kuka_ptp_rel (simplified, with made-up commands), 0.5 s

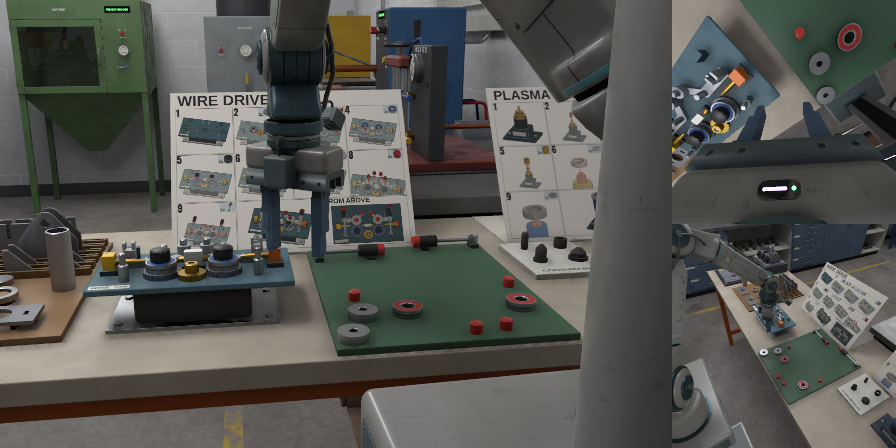R joints -61 36 -43 107 33 50 38, 491 232 115, 0 0 -100, -60 -80 0, 54. Torso joints 541. Base. Camera -304 320 358, 95 -17 -27, -17 -98 -1

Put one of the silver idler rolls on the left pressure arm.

PTP_REL {A1 6.94, A2 -6.26, A3 9.26, A4 15.15, A5 -3.49, A6 -13.68, A7 -30.29}
